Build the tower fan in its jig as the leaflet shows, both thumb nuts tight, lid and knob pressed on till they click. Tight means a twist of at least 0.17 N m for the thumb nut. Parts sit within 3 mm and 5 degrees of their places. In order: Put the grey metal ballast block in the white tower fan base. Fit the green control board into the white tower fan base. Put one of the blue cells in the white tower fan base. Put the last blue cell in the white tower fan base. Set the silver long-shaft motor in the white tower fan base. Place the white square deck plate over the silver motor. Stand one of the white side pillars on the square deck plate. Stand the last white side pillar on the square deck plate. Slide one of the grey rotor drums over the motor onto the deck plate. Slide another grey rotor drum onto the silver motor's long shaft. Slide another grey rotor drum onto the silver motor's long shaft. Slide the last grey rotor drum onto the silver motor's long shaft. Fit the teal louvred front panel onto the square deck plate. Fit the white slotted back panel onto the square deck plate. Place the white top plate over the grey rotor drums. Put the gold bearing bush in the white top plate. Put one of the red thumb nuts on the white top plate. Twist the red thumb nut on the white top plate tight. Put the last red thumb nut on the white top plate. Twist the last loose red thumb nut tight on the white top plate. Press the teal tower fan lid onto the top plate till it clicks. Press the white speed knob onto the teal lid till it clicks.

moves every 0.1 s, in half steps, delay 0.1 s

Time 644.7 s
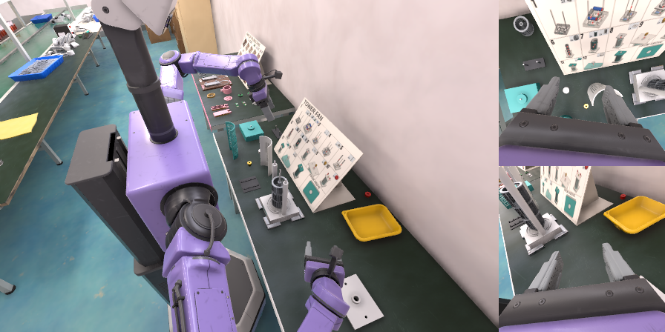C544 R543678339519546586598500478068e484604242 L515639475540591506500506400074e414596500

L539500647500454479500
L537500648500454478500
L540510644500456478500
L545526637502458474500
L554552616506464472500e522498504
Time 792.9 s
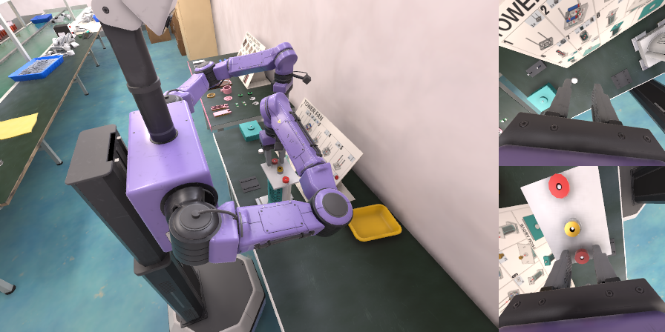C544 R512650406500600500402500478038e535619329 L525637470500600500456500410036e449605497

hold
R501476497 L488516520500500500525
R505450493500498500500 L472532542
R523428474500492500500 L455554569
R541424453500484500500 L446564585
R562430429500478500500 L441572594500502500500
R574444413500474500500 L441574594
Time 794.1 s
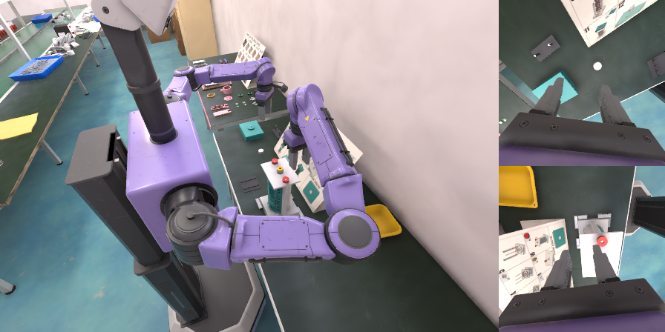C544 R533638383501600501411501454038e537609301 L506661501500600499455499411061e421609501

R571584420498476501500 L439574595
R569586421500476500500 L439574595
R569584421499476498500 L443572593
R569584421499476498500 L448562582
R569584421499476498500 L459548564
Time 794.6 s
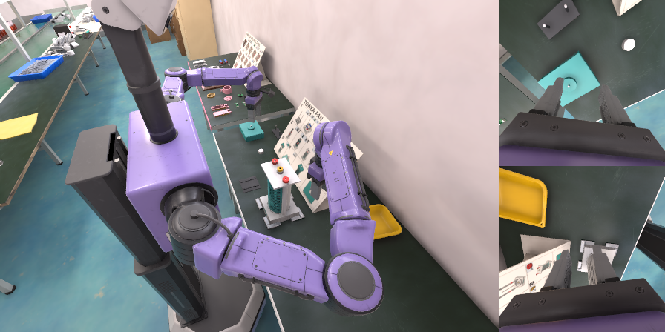C544 R547655367500600500421500439038e532615284 L493677521500600499454499411061e413609500

R569586421500476500500 L475528538502502499500
R569584421500476500500
R569584421500476500500 L497502504
R566580424499476498500 L500500500
R558570433499480498500
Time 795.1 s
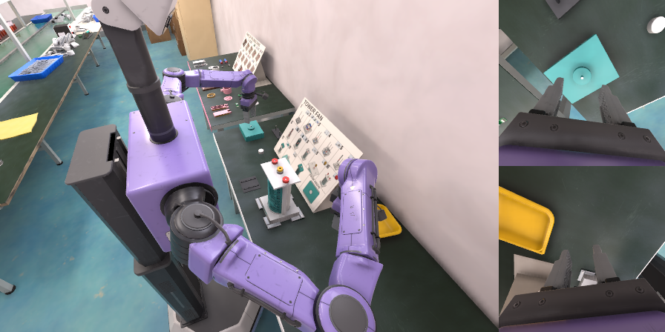C544 R562673350499600500433500426038e526619274 L489682528500600500453500412061e412609500

R544554450499484498500e483518482
R526532468
R513516486
R504504495
hold
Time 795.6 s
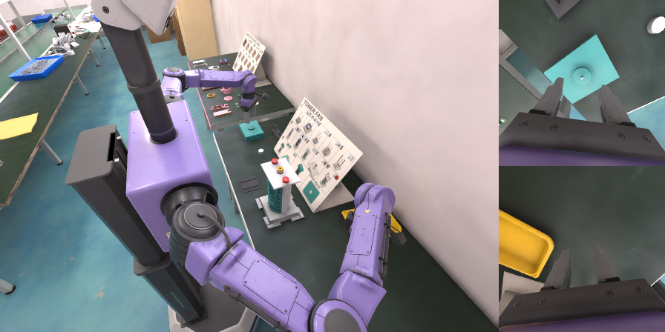C544 R569682342500600500439500420038e524621271 L489682528500600500453500412061e412609500

hold
L500520500
L501542497
L501562497
L500566500
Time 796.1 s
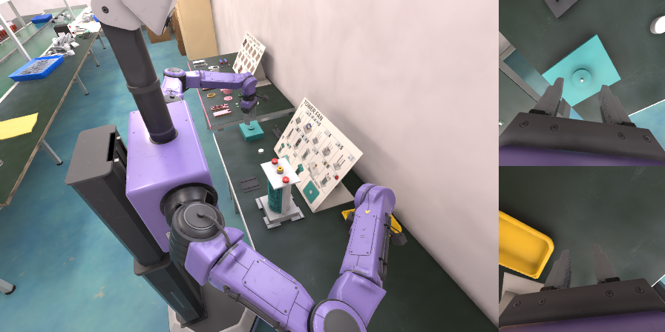C544 R569682342500600500439500421038e524621271 L489687527500600500453500412061e413610500

L500558500
L500544500
L499526498
hold
L500502500
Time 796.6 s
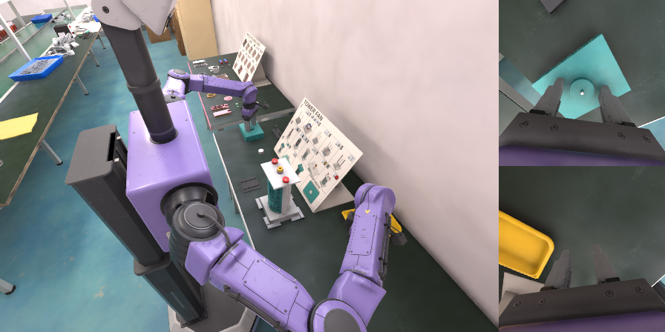C544 R569682342500600499439500421038e524621271 L489696527500600500453500412061e415612500

hold
hold
L500500500500500500460
L500500500500500500460
L500500500500500500460
L500500500500500500490
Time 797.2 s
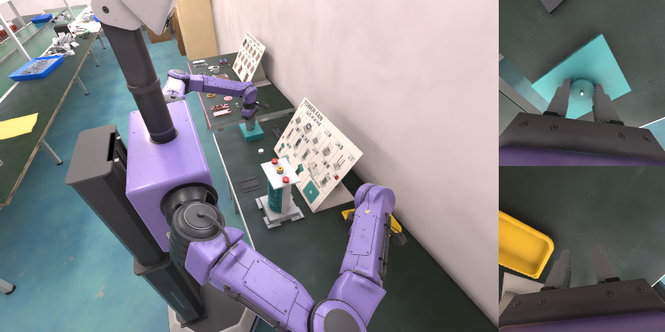C544 R569682342500600500439500421038e524621271 L489696527500600500453500412039e415612500

L500500500500500500490
L500500500500500500490
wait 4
L504474482
L508450460
L515428426
L518424402
L522424387
L523426381
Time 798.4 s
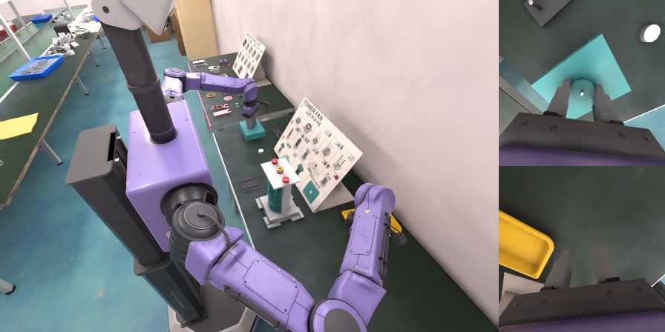C544 R569682342500600499439500421038e524621272 L491686518500600500453500412039e412609500

L524428379
L524426379
L523426377
Re500498500 L523426377e534508505
L523426377
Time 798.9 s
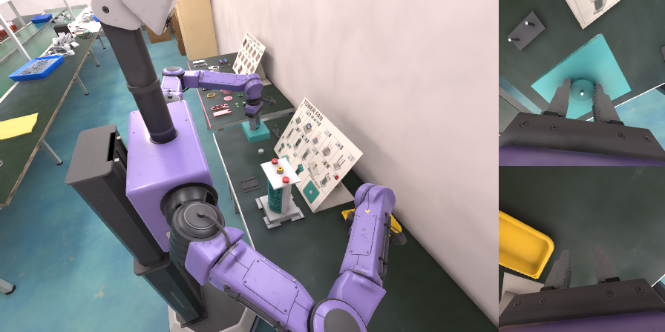C544 R569682342500600499439500421038e524621272 L497670491501600500453501412039e414608500

L524428379
L524426379
L524426379
L524426379
L524426379e604500491
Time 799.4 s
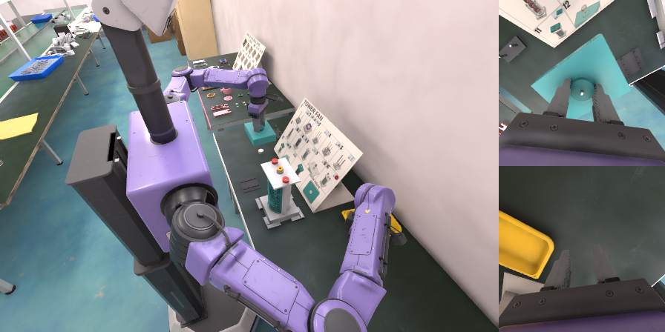C544 R569682342500600499439500421038e524621271 L501656468501600500453500412039e424609501

L524426379
L524428379
L524430379
L523434377
L523442372
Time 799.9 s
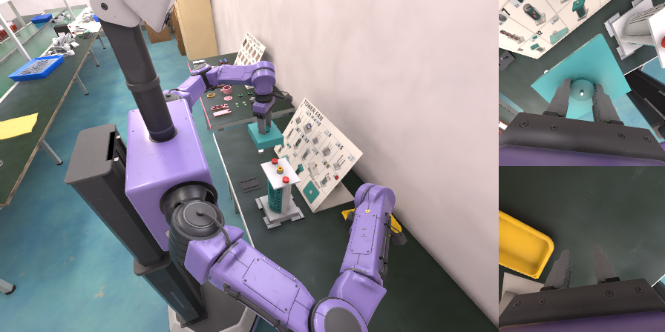C544 R569682342500600499439500421038e524620272 L507639440501600500454500411039e452607496

L524456370
L526472364
L526484362
L528492361e607502403
L527500366
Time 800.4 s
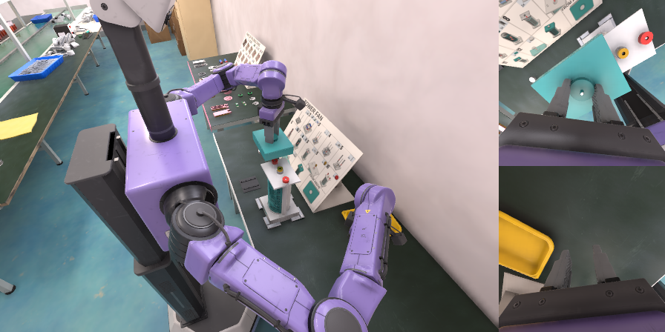C544 R569682342500600499439500421038e524620272 L512631412500600500454500411039e477603481

L520520397
L512538433
L506538469498500501500
hold
hold
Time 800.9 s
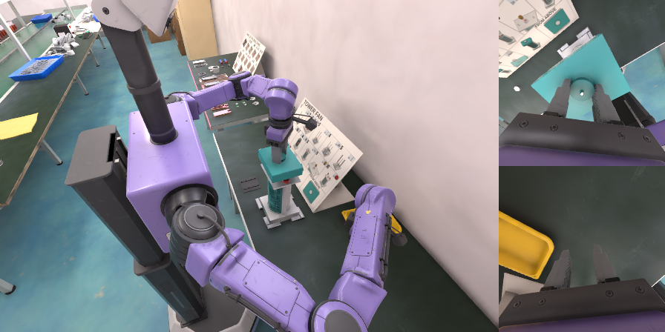C544 R569682342500600500439500421038e524621271 L515636395500600500453500412039e486607470

hold
hold
L500516500
L499532503
L499538503
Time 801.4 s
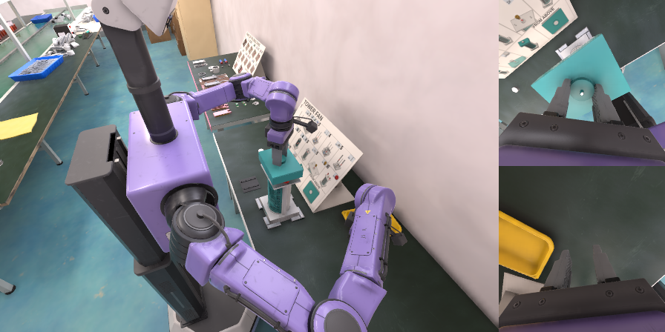C544 R569682342500600500439500421038e524621271 L515638395500600500453499412039e486608470

L500530500
L499516498
L499506498
hold
L498500501500500500500
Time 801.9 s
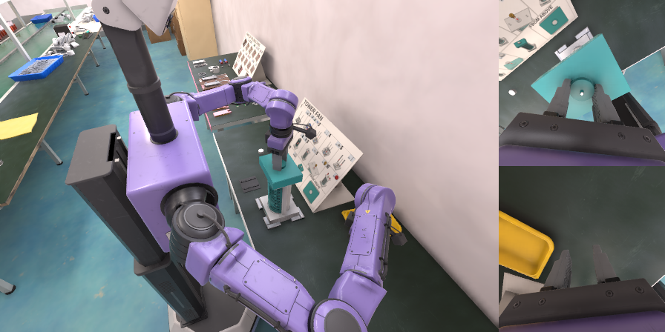C544 R569682342500600500439500421038e524621271 L516643395500600499454500411039e485610470

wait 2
L498506501
L498510501
L498516501
L497518499
hold
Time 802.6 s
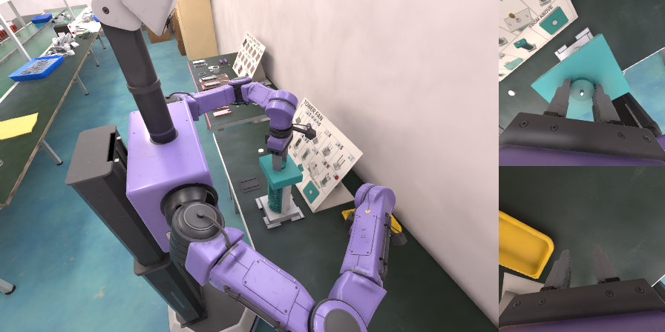C544 R569682342500600500439500421038e524621271 L516643395501600500454500411039e485611471

L498518501501500502500
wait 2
L498506501
L498496501
L497494499
hold
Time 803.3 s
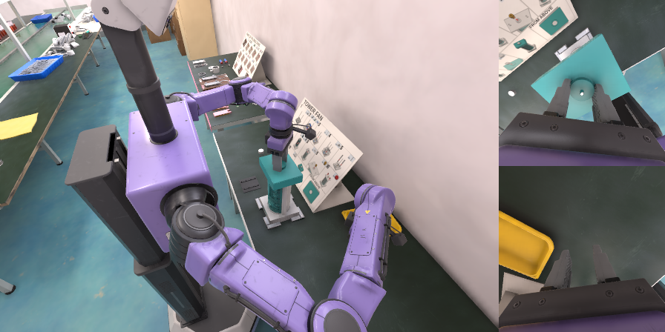C544 R569682342500600500439500421038e524621271 L516643395501600500454500411039e485611470

hold
hold
L498498501
hold
hold
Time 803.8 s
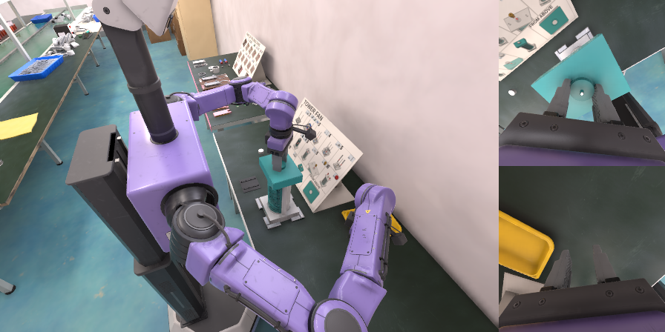C544 R569682342500600500439500421038e524621271 L516643395500600500454500411039e485611470

hold
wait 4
L498500501500500500517
hold
hold
L500500500
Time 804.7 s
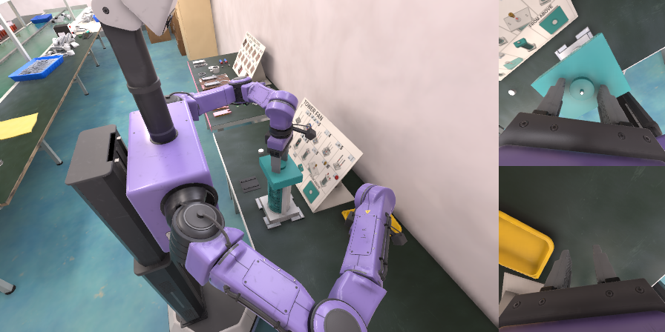C544 R569682342500600500439500421038e524621271 L515643395500600500454500411056e485611470

L500494500
L499470503500502500500
L498444513500508500500
L493428542500526500500
L488426576499544498500
L484438606500560500500
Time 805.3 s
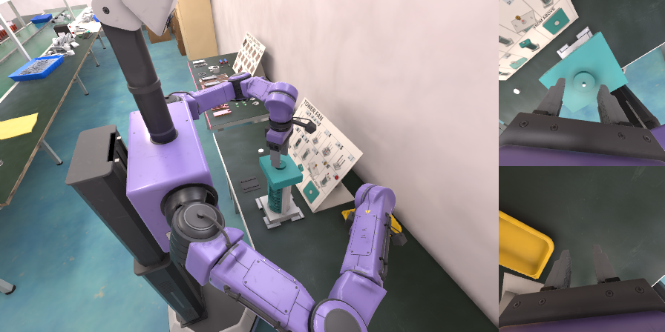C544 R569682342500600500439500421038e524621271 L515635399500600500447500415056e482603474

L481454619500566500500
L480488621500570500500
L481522619500570500500
L482558611500566500500e402526567
L484580606501560502500
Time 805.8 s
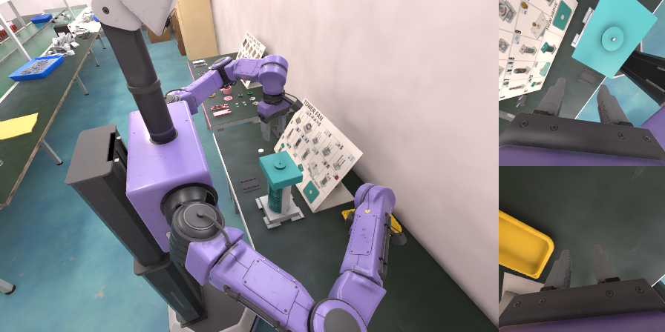C544 R569682342500600500439500421038e524621271 L512629420501600499416501445056e467598488

L484592599501556502500
L485594596501554502500
L484594594500554500500
L484594594500554500500
L484596594502556499500
